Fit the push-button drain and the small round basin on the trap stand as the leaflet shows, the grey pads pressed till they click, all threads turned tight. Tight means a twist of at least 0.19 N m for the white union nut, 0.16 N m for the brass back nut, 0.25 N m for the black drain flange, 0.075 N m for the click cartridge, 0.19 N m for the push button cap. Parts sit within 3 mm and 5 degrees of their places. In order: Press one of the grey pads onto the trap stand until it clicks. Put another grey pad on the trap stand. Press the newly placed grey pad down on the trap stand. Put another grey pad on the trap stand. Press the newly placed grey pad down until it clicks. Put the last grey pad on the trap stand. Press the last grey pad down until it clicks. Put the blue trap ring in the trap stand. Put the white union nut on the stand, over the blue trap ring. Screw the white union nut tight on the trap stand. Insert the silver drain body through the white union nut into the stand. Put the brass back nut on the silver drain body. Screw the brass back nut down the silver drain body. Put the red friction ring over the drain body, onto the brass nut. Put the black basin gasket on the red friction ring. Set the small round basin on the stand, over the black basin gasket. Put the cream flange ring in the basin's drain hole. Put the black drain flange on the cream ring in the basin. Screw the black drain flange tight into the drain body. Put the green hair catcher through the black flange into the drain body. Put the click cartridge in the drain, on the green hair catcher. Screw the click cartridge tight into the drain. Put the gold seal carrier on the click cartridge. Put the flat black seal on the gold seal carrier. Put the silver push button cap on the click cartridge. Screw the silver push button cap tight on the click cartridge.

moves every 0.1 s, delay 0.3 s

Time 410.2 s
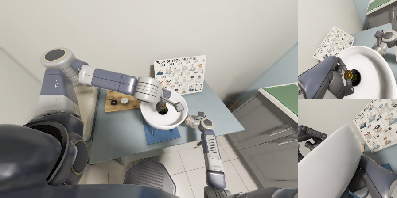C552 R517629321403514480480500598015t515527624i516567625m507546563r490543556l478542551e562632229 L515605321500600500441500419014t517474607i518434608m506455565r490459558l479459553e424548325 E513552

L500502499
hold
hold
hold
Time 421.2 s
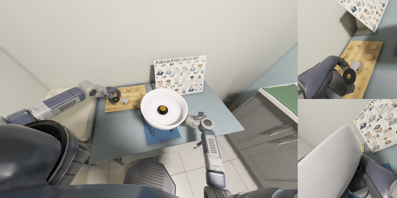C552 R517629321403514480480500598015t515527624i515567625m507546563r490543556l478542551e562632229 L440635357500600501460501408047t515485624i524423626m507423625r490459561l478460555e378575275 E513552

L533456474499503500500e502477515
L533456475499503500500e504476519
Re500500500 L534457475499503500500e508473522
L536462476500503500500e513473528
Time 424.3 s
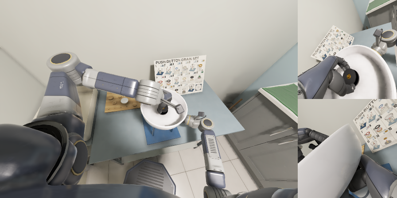C552 R517629321403514480480500598015t514527624i515567625m507546563r490543556l478542551e562632229 L516607321500600500441500419047t516485624i524423625m507424625r490459561l478460555e426552326 E513552

Lt501500500i499500500m500501500
Lt501502500i500499500m500498500
Lt501503500i500497500m500497500
Lt500504500i500496500m500495500
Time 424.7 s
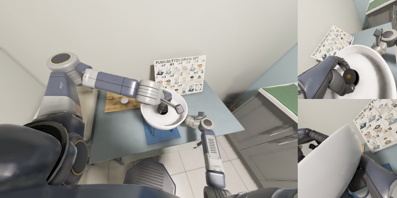C552 R517629321403514480480500598015t514527624i515567625m507546563r490543556l478542551e562632229 L516607321500600500441500419047t515485625i524423625m507424625r490459561l478460555e426552326 E513552

Lt500504500i500495500m500494500r500500501l500500501
Li500496500m500495500r500500502l500501502
Ll501501503
Lr500500502
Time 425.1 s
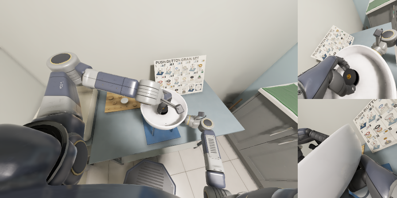C552 R517629321403514480480500598015t514527624i515567625m507546563r490543556l478542551e562632229 L516607321500600500441500419054t515489625i524419625m507420625r490459561l478460555e426552326 E513552

Li500499500r500500502
Lr500500502l500500502
Lr500500502
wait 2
L497487500
L491475502500501500500t500504500i500496500m500495500e488487494
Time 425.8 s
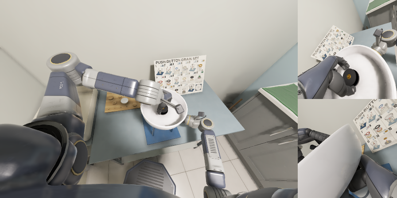C552 R517629321403514480480500598015t514527624i515567625m507546563r490543556l478542551e562632229 L516607321500600500441500419060t515491625i524416625m507416625r490459565l479461559e426552326 E513552

L476473509501503500500t500505500i500495500e467488485
L460476515500505500500e447494473
L451479519500505500500
L450483521500505500500
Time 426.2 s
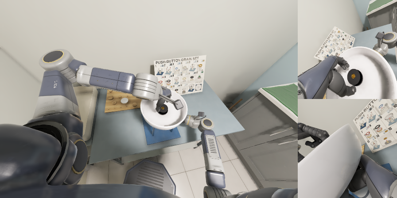C552 R517629321403514480480500598015t514527624i515568625m507546563r490543556l478542551e562632229 L513600322500600500440500420064t516493625i524414625m507414625r490459565l479461559e423549325 E513552

L454493522500505500500
L459503523500505500500e465520465
L463515524500504501500e473520470
L466526526500504501500
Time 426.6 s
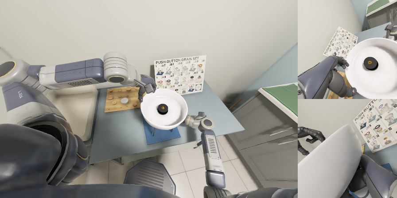C552 R517629321403514480480500598015t514527624i515568625m507546563r490543556l478542551e562632229 L492592331500600500435500424070t515496625i524411625m507411625r490459565l479461559e399550311 E513552

L470535527500503500500
L472541527500503500500
L472544527501503501500e495527485
L472544528501502501500e498522489
